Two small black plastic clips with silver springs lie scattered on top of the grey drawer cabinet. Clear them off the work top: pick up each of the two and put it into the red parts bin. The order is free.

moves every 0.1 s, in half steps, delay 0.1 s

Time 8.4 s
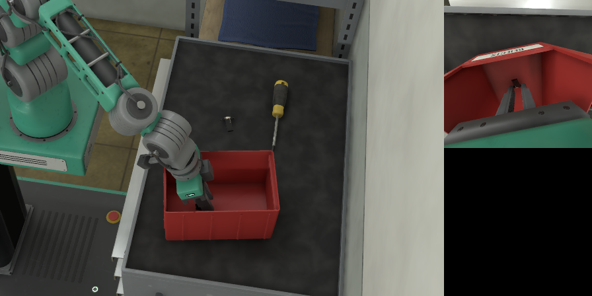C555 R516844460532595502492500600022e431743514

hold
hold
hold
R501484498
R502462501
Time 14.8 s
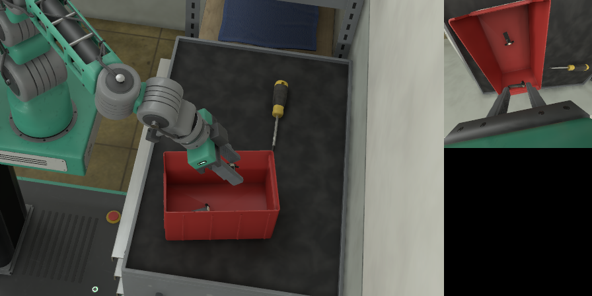C555 R529810460556583504492500600042e426740517

hold
R504518500
R506538502499500502500
R509570501499500509500
R512590500498500515500
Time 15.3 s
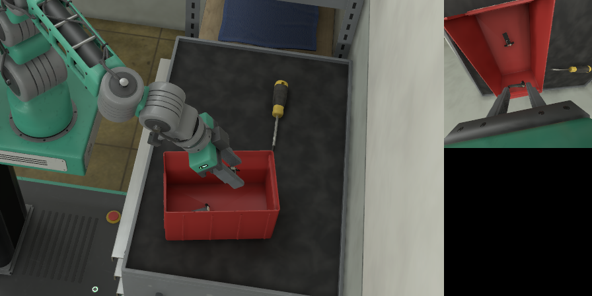C555 R530815460555583504492500600042e427740516

R513602501497500524500
R511598502496500528500
R506582502497500527500
R503564499497500519510
R500542500499500513500
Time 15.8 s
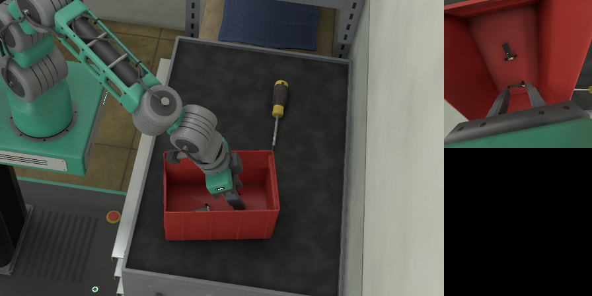C555 R533840460535593503492500600042e439745509

R502526501498500506514
R500512500
R500504500499502502500
hold
R500500500500500500500
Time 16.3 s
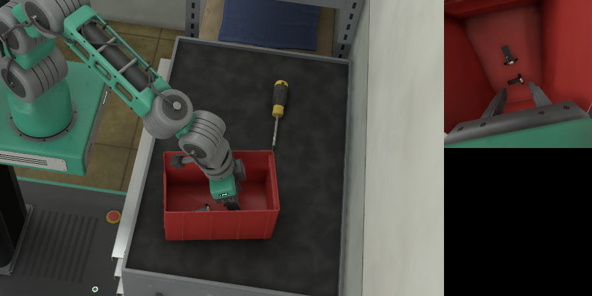C555 R533844461532595502492500600056e441746509

hold
hold
hold
R498486499
R493468500500500496500
R485440498501500487500
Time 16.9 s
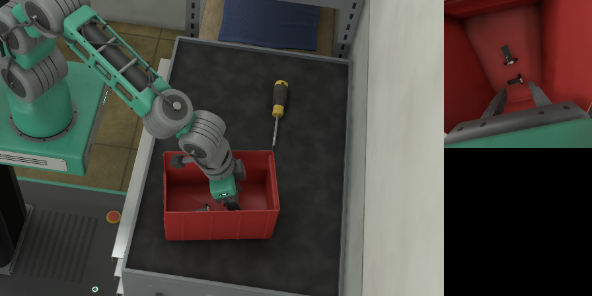C555 R532842460533595502492500600056e439745509

R478422498502500478510
R473408497502500471500
R472406499502500466500
R468408499504500464500
R464414496505500465500
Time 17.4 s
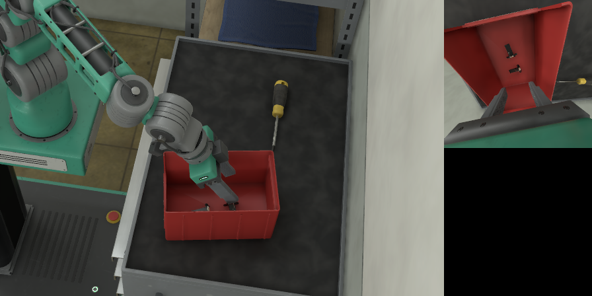C555 R526821460554584503492501600064e425740518

R457418497505500465500
R450422497505498465500
R446438496504498472500
R447458495502500478500
R461476494502500485500
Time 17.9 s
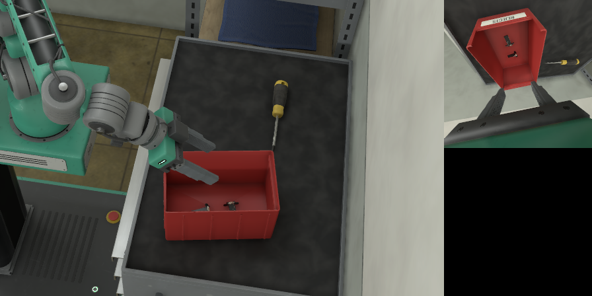C555 R515803459574567505492500600066e418739525

R475488498
R489496498501498498500
hold
hold
hold
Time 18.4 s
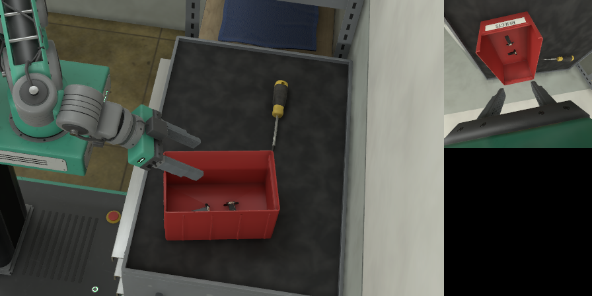C555 R509800459578562506492500600066e417739526

hold
hold
hold
hold
hold
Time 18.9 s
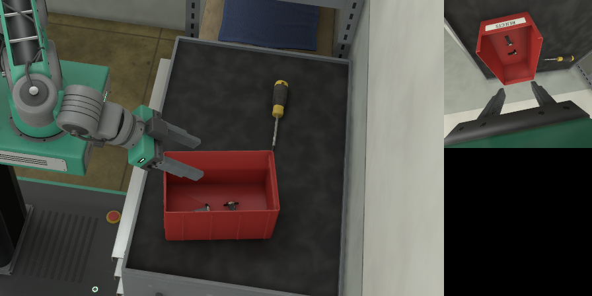C555 R509800459578562506492500600066e417739526

hold
hold
hold
hold
hold
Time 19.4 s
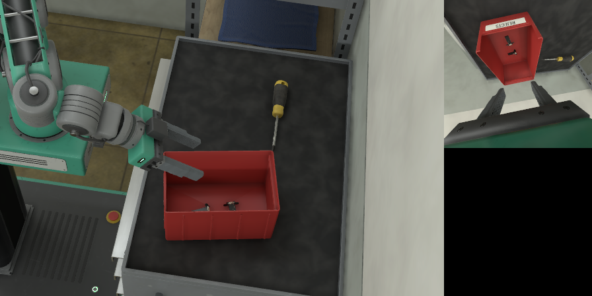C555 R509800459578562506492500600066e417739526

done
